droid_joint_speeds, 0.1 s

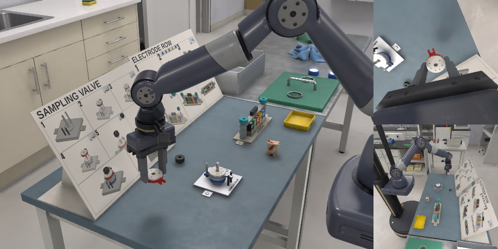R joints -27 54 62 0 64 -134, 567 257 101, 0 0 -100, 32 95 0, 45. Torso joints 504. Base. Camera 73 940 666, 45 -77 -46, -87 -50 -2

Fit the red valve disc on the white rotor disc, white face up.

[0.16, -0.28, 0.54, 0.00, -0.27, 1.99, 0.71, 0.000, 0.000, 0.000, 0.00]
